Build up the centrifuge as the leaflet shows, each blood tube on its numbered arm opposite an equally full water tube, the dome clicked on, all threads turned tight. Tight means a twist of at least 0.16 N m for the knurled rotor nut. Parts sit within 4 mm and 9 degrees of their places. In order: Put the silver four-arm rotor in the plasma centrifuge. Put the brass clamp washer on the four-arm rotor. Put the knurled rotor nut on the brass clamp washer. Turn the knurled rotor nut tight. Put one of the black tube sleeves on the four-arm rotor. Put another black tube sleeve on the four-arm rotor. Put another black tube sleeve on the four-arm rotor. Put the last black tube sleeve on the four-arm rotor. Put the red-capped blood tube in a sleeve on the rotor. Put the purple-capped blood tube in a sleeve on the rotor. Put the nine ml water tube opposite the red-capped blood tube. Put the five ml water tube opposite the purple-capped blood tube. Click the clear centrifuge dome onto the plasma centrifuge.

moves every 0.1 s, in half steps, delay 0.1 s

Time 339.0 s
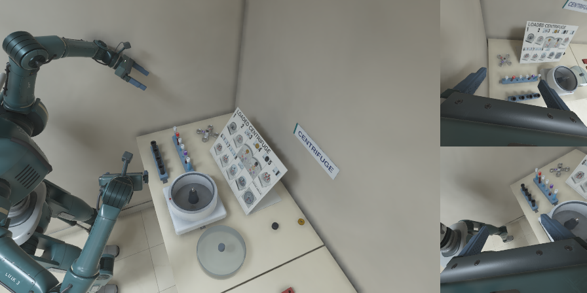C548 R425676377478565573597513519110e406684282 L422664493574567504510496401110e360594426

hold
B502499501
B506495504
B512489509
B519484514
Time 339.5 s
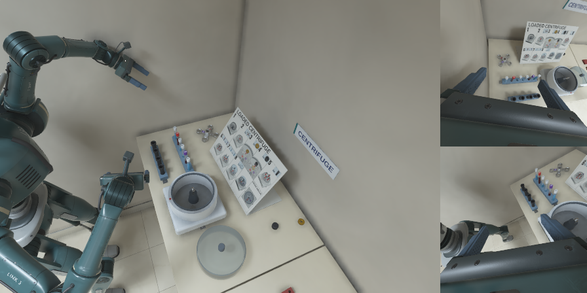C548 R427676377477565573597513520110e410684282 L423664493574567505511496401110e362594425

B525480518
B531476522
B535472525
B539468528
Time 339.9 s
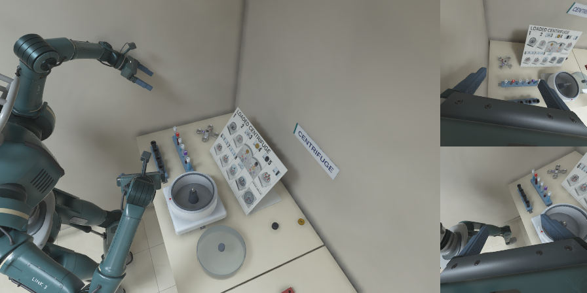C548 R441676377472565571596513526110e430684281 L430664492573567510517496402110e374594421

B542466530
B544465531
B545465532
B545465532
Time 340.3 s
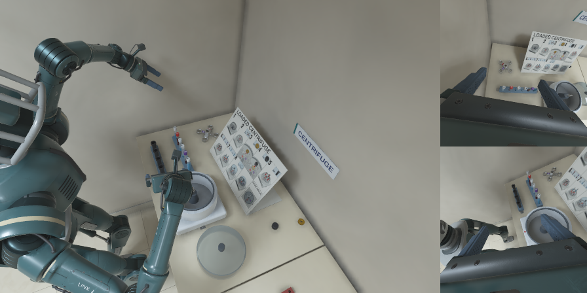C548 R463676378466565568593513535110e460684282 L441664492572567517526496404110e391594416

B544465532
B542466531
B540468529
B537471526
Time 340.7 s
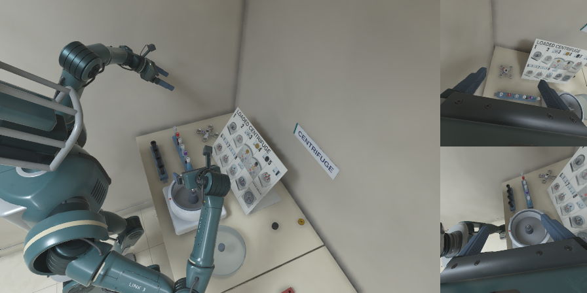C548 R483676382460565565589513543110e489684286 L451664493570567523535496406110e408594413

B532474523
B527478519
B521483515
B515488511
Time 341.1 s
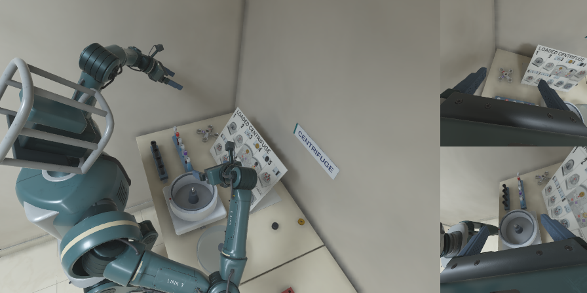C548 R496676385456564562587513548110e508684289 L457664494569567527541496409110e419594411

B509492507
hold
hold
hold
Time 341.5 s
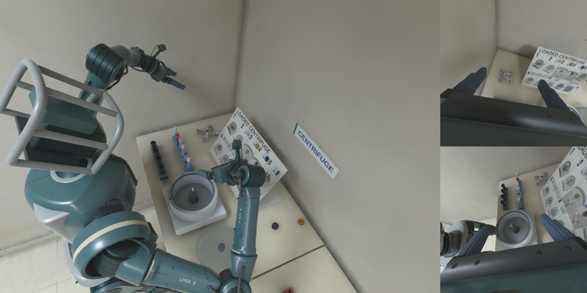C548 R499676386455564562586513549110e512684290 L458664494568567528542496409110e422594411

hold
hold
hold
hold
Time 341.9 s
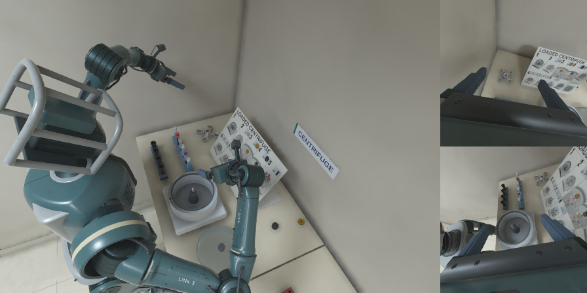C548 R499676386455565562586513549110e511684290 L458664495568567528542496409110e422594411

hold
R500506500 L500506500
R500518500e500518500 L500518500e500518500
R500536500e500536500 L500536500e500536500
R500548500e500546500 L500548500e502546501
R500552500e497546498 L500552500e502544504
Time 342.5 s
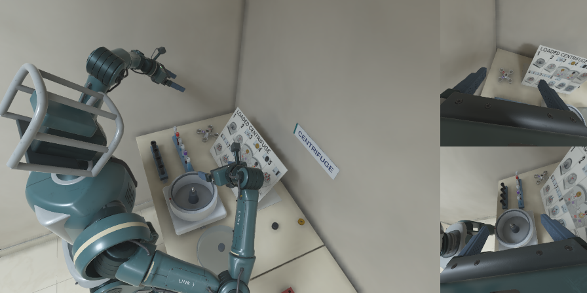C548 R499682386455565562586513549110e511690290 L458669495568567528542496409110e422601412

R500546500e498544499 L500546500e501542503
R500540500e500540500 L500542500e500542500
R500540500e500540500 L500540500e500542500
R500540500e500540500 L500540500e500540500
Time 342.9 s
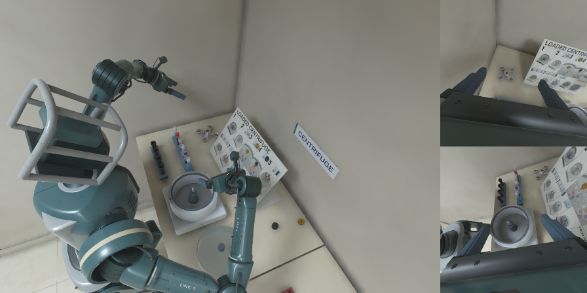C548 R499691386455565562586513549110e511699290 L458679495568567528542496409110e422610412

R500536500e502538501 L500536500e499540497
R500526500e504534505 L500526500e496538495
hold
hold
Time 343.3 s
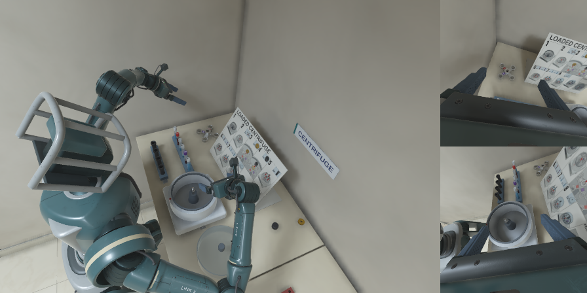C548 R499698386455565562586513549110e512706290 L458686495568567528542496409110e421617411

hold
hold
hold
L500500500
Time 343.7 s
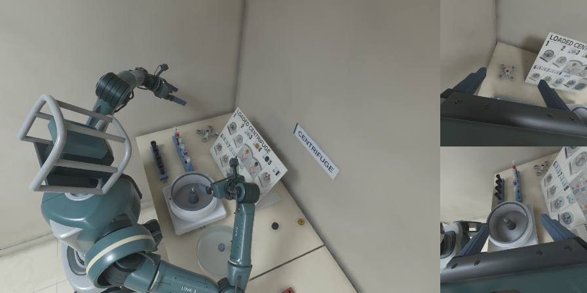C548 R499698386455565562586513549110e512706290 L458686495568567528542496409110e422616411

L505490503499498494500
L518468510497496486500e499500502
L532436520495494472500e499500504
L547402527492494458500e499500509
